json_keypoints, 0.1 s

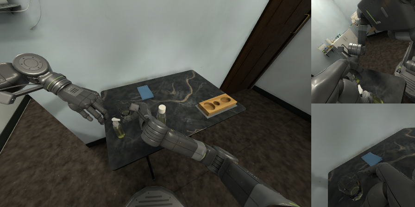R 502 100 107, 36 75 -55, 90 -43 1, 96, tips 15 -12 123, 21 104 125, 4 106 126, -13 107 121, -28 101 104. L 399 206 194, -11 -20 -97, 30 93 -23, 48, tips 15 -15 124, 24 -78 125, 6 -78 126, -10 -40 66, -21 -39 59. Base. Head -3 37. Camera 163 -2 515, 69 -4 -72, -5 -100 1
{"right": {"points": [458.6, 9.7, 173.3, 449.3, 124.9, 107.0, 554.2, 75.4, 107.6], "thumb": [14.8, -11.8, 122.8], "index": [21.2, 104.3, 124.7], "middle": [4.1, 105.8, 125.8], "ring": [-12.8, 107.0, 121.5], "little": [-27.6, 101.4, 103.8]}, "left": {"points": [411.6, 230.3, 310.3, 409.1, 237.5, 185.8, 388.9, 174.4, 201.2], "thumb": [14.8, -15.4, 124.4], "index": [23.6, -78.5, 125.4], "middle": [5.9, -78.3, 125.5], "ring": [-9.7, -40.0, 66.0], "little": [-21.4, -38.9, 59.4]}, "base": [0.0, 0.0, 0.000], "head": [-0.047, 0.637]}

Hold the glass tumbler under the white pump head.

{"right": {"points": [489.6, 14.6, 181.9, 481.0, 129.0, 114.0, 585.3, 78.2, 114.4], "thumb": [14.8, -11.6, 123.6], "index": [21.2, 106.3, 124.6], "middle": [4.1, 106.0, 125.8], "ring": [-12.7, 106.4, 121.2], "little": [-28.3, 104.2, 102.3]}, "left": {"points": [401.9, 242.5, 311.2, 394.7, 242.3, 186.7, 395.6, 176.9, 205.3], "thumb": [14.8, -15.1, 124.4], "middle": [5.9, -78.5, 125.6], "ring": [-9.8, -40.1, 66.0], "little": [-21.2, -38.8, 59.5]}, "base": [-0.1, -0.1, 0.000]}
